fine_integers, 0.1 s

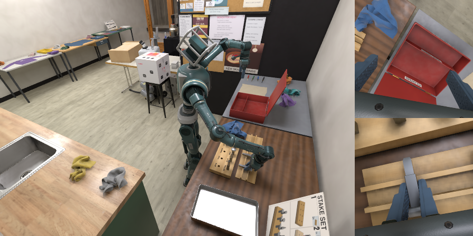R 407 -494 30, -39 14 -91, 33 95 0, 16. L 402 108 428, 0 0 -100, 0 100 0, 110. Base. Camera 121 -1238 1005, -16 78 -61, 99 14 -7
40688,-49434,2959,-4485,-26778,-1006,1570,40241,10759,42772,7,31413,-10,11000,0,0,0

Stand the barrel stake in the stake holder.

40678,-49529,3460,-4482,-26788,-952,0,40239,10723,42781,6,31412,-5,11000,-4,-3,-1
